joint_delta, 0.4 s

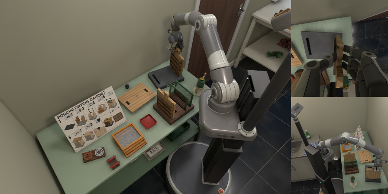R joints 70 56 7 66 -31 69 68, 321 -647 244, -7 -3 -100, -83 -55 7, 10, tips 0 -18 175, 30 16 178, 0 15 178, -30 15 178. Torso joints 982. Base. Camera 371 781 1357, 9 -63 -77, -99 -13 -1

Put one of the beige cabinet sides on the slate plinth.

R499508498499502494502490t500534481i500482493m500482493r500482493 B500500500
